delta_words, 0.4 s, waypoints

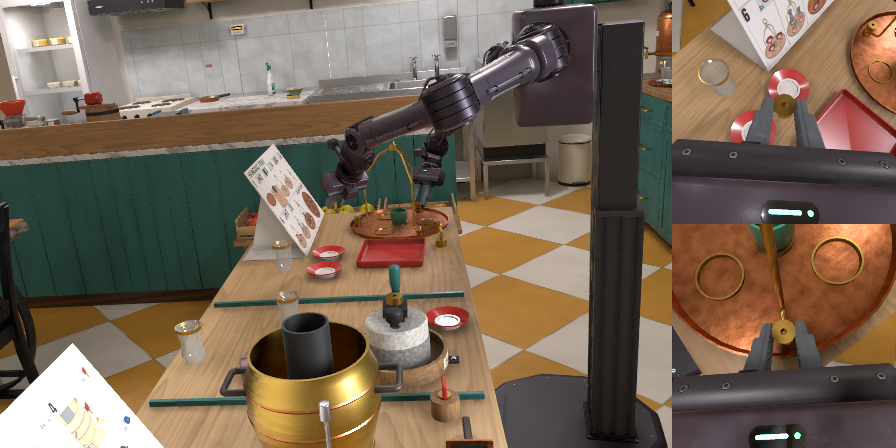R 224 615 2093, -38 79 -48, -78 0 63, 23. L -47 460 1641, -33 71 62, 88 0 47, 22. Base. Camera 651, -3 30 95, 100 10 0

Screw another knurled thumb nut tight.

R right 2 down 1 near 4 cw 37 close 10 L right 0 close 9 B500500500
